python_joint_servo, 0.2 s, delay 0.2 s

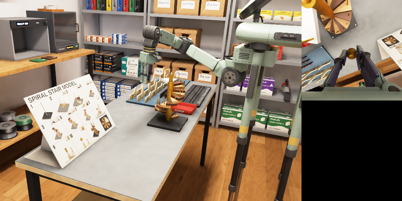R joints 9 110 -74 94 -71 101 -72, 608 335 232, 6 3 -100, 32 95 5, 26. Torso joints 608. Base. Camera -67 1512 604, 45 -83 -34, -87 -49 4
arm.servo_j([0.162, 1.928, -1.295, 1.635, -1.242, 1.771, -1.260])
arm.gripper.move(0.026)
torso.move(0.608)
base.move(0.000, 0.000, 0.000)

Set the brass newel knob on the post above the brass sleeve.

arm.servo_j([0.217, 1.996, -1.105, 1.749, -1.114, 1.855, -1.355])
arm.gripper.move(0.000)
